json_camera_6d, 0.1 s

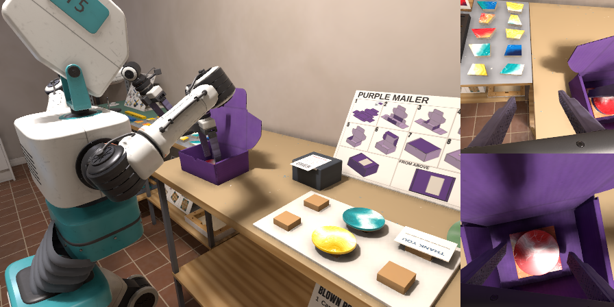R -66 19 1131, 20 90 39, 40 29 -87, 120. L -243 -138 1271, 53 69 49, 65 4 -75, 84. Base. Camera 460, -8 -93 -35
{"right": {"position": [-0.066, 0.019, 1.131], "rotation": [0.896, -0.330, 0.296, 0.396, 0.294, -0.870], "gripper": 0.120}, "left": {"position": [-0.243, -0.138, 1.271], "rotation": [0.540, -0.724, 0.430, 0.655, 0.039, -0.755], "gripper": 0.084}, "base": [0.000, 0.000, 0.000]}

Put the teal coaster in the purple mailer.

{"right": {"position": [-0.065, -0.026, 1.109], "rotation": [0.896, -0.330, 0.296, 0.395, 0.294, -0.870], "gripper": 0.120}, "left": {"position": [-0.243, -0.138, 1.271], "rotation": [0.540, -0.724, 0.430, 0.655, 0.040, -0.755], "gripper": 0.084}, "base": [0.000, 0.000, 0.000]}
